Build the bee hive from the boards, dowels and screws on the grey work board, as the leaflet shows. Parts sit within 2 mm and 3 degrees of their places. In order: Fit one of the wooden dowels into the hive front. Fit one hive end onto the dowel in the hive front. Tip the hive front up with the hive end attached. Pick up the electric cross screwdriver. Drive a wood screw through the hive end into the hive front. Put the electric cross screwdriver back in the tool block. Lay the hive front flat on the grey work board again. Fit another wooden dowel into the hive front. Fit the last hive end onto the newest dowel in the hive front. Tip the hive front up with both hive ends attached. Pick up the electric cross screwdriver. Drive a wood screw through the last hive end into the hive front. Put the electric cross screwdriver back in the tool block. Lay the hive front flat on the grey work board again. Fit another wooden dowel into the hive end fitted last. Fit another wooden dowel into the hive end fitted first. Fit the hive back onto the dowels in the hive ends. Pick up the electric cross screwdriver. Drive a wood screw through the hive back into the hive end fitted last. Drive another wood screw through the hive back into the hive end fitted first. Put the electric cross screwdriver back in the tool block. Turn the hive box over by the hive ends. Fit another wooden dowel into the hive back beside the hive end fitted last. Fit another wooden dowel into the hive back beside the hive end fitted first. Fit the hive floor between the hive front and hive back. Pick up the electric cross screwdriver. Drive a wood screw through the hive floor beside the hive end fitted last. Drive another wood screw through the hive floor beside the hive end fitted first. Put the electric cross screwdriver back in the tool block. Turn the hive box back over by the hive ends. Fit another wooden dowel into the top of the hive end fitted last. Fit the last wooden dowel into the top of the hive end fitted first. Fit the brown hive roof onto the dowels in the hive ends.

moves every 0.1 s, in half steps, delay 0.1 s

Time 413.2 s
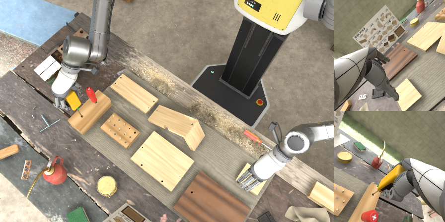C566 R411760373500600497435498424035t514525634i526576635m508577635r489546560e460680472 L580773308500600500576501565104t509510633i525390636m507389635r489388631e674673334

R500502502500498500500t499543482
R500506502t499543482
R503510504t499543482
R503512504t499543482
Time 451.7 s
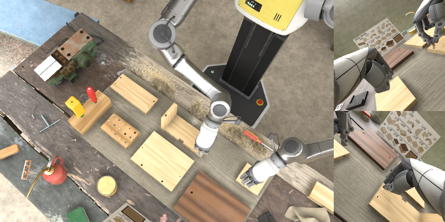C566 R542801338500600500453500412000t517544634i526557635m507557635r489544568e497727427 L579801308468594488575533557000t522452587i519448634m507453580r489456572e689719342

hold
hold
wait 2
L499498504
R497498504
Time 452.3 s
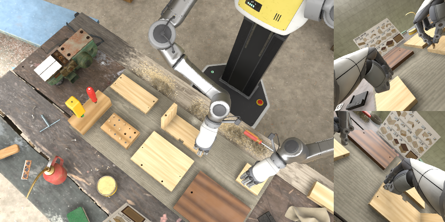C566 R541802338500600500454500411000t517544634i526557635m507557635r489544568e497727427 L579801308468594488575533557000t522452587i519448634m507453580r489456572e689719342

hold
L498496502
hold
hold
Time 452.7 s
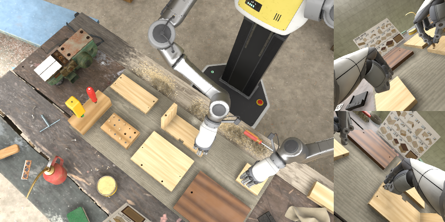C566 R541802339500600500454500411000t517544634i526557635m507557635r489544568e496727427 L579801308468594488575533557000t522452587i519448634m507453580r489456572e688719342

R500502500
R498504498
R498504500
R500502502
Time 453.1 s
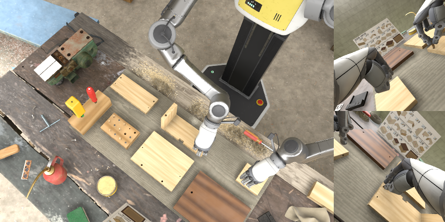C566 R541803338500600500453500412000t517544634i526557635m507557635r489544568e497728427 L579801308468594488575533557000t522452587i519448634m507453580r489456572e688719342

R501502504
R501504504
R501504504
R501502506
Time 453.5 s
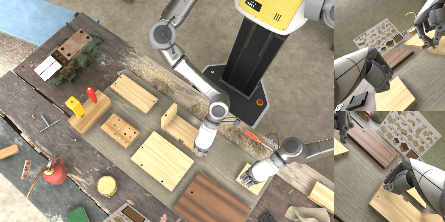C566 R541804338500600500453500411000t517544634i526557635m507557635r489544568e497729427 L579801308468594488575533557000t522452587i519448634m507453580r489456572e688719342

R501502506
R501504504
hold
hold
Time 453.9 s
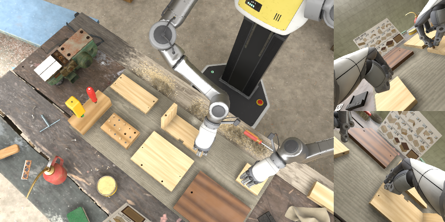C566 R541805339500600500453500411000t518544634i526557635m507557635r489544568e497729427 L579801308468594488575533557000t522452587i519448634m507453580r489456572e688719342

hold
Rt500499500i500501500m500500501
Rm500501500
Rm500500499
Rt500499500i500501500
Ri500501500m500500501
Rm500500501
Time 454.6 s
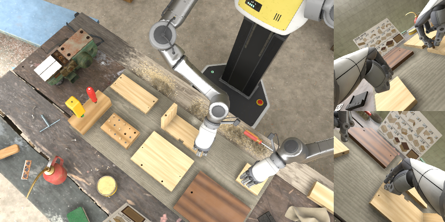C566 R541805339500600500453500411000t517543634i526559635m506557634r489544568e497730428 L579801308468594488575533557000t522452587i519448634m507453580r489456572e688719342

Rt500499500i500501500
Ri500501500
Rt500499500
Rt500499500i500501500
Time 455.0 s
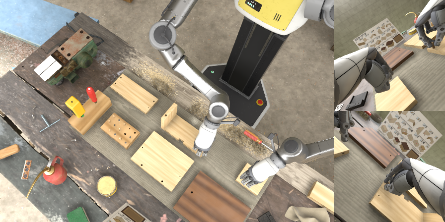C566 R541805339500600500453500411000t517542634i526560635m506557635r489544568e497730428 L579801308468594488575533557000t522452587i519448634m507453580r489456572e688719342

Rt500499500i500501500
Rt500498500
Ri500501500
Ri499500500m500505500r500499504 L499498504
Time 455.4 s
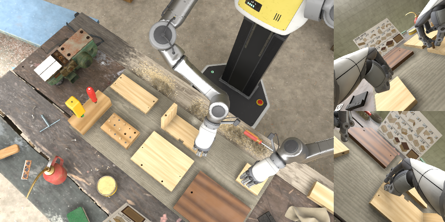C566 R541805339500600500453500411002t517540634i526561635m506557635r489544568e497730428 L579801308468594488575533557000t522452587i519448634m507453580r489456572e688719342

R500486502t499496500i499503500m500510500 L475494523
R500466502t499496500i499504500m500512500e493478493 L444488548e453496478
R495444507e483462494 L423484562498500500500e436498472
R489428509i500502500m500502500e475456497 L418484567e430504475
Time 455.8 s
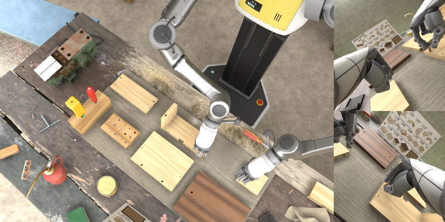C566 R541800339500600500454500411013t516537634i525564635m506567635r489543572e495725427 L571800314468594488575533557000t522452587i519448634m507453580r489456572e681718339

R478416519m500498500e465450507 L420486567e426508477
R466412531e454446520 L422486565e425512482
R453418540e446446533 L422484565e422516486
R442428548e441450544 L422486567e420518490
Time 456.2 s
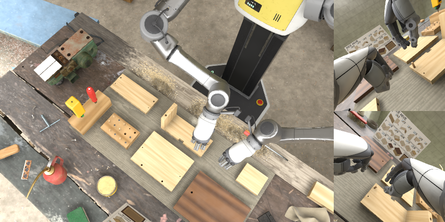C566 R536783343500600499454499411014t516536634i525566635m506566635r489543572e485714432 L553797328467594488575533557000t522452587i519448634m507453580r489456572e665721335

R431448555e441460556 L436500553e433524497
R423468561e440470568 L460518533e454532506
R420484565e444480578 L482526516e475528507
R418494565502498500500e446484584 L495526509
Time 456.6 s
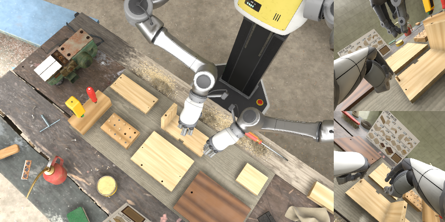C566 R520773355500600499454499411014t516536634i525566635m506566635r489543572e472707447 L542799338468594488575533557000t522452587i519448634m507453580r489456572e655726335

R418500567e453484585 L501524504
R418500567e459484586 L502520502
R418500565e465482585 L502522502
R418500563e468480591 L502528502
